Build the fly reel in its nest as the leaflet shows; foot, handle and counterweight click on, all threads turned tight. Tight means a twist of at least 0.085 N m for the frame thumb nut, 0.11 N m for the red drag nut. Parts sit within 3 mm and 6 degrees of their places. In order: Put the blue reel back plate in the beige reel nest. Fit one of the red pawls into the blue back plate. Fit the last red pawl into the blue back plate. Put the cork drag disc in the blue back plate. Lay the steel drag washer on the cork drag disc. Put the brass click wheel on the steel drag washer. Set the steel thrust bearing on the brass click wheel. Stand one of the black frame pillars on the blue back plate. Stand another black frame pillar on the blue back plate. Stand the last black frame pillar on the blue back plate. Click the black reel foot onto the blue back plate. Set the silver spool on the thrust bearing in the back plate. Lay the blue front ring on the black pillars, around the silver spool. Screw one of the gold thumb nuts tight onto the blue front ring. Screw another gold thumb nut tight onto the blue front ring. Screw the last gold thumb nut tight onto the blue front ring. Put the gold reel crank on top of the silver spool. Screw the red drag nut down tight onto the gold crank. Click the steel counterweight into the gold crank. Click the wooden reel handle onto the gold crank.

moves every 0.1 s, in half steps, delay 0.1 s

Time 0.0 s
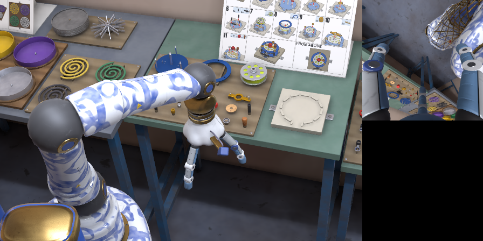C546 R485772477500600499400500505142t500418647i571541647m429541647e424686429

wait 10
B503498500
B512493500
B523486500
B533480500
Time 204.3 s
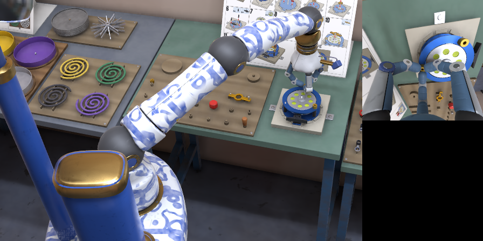C546 R558820583500600500415500447008t500488632i510506632m490506632e502736527

R500500500500582500500
R500500500502608500500m505497497
R500500500502620500500t500504498i494497496m505496496
R500500500502622500500i493497496m506496496
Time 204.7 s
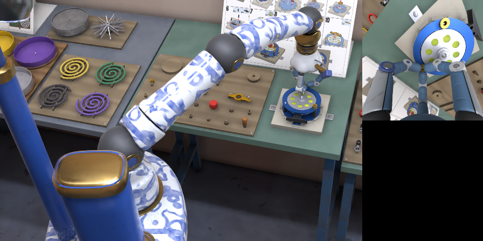C546 R558820583500600500400500507008t500488632i510505632m490506632e501736529

R500500500500620500500
R500500500500622500500
R500500500502620502500m507495495
R500500500502622502500
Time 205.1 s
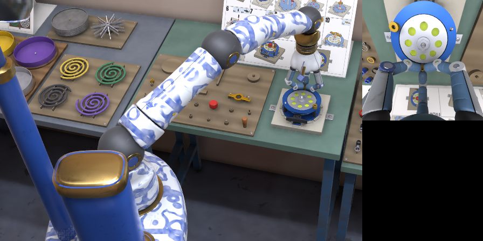C546 R559820582500600500441500581008t500488632i510505632m490506632e499735531

R500500500502622500500
R500500500500622500500
R500500500502620500500
R500500500502620500500
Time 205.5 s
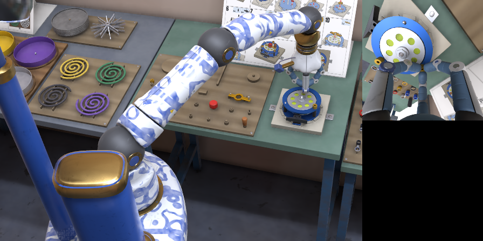C546 R559820583500600500525500597008t500488632i510505632m490506632e496735534

R500500500502620500500
R500500500502620502500
R498500500502622502500
R500500500500620500500e484506519
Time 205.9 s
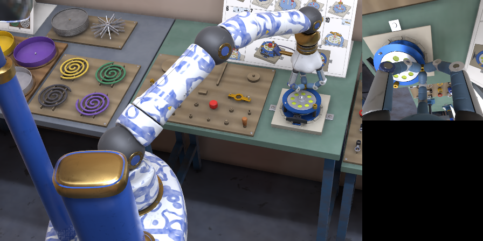C546 R559820583500600500590500544008t500488632i510505632m490506632e494736537

R500500500500622500500
R500500500502622500500
R500500498502622500500
R500500500500622500500
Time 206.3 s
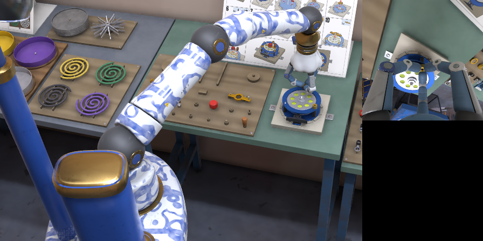C546 R559820582500600500591500459008t500488632i510505632m490506632e492737540

R500500500500620500500
R500500500502622500500
R500500500502620500500
R500500500500620500500i493498495m506494494
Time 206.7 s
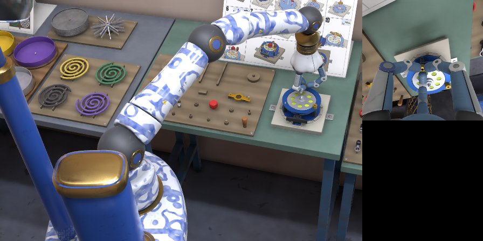C546 R559820582500600500527500404008t500488632i510505632m490506632e490738543

R500500500500620500500
R500500500502616500500t500503499i494498497m505496496
R500500500502598500500t500501499i498499499m502499498
R500500500500566500500t500499500i501500500m500501500
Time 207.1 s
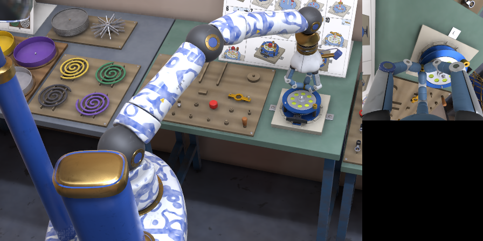C546 R559820582500600500446500416008t500488632i510506632m489506632e489740545

R500500502500514500500t500498500i502500500m499501500
R500500500500464500500t500497500i502501500m498501500
R500500500498420500500t500497500i502501500m497501500
R500500500498394500500i503502500
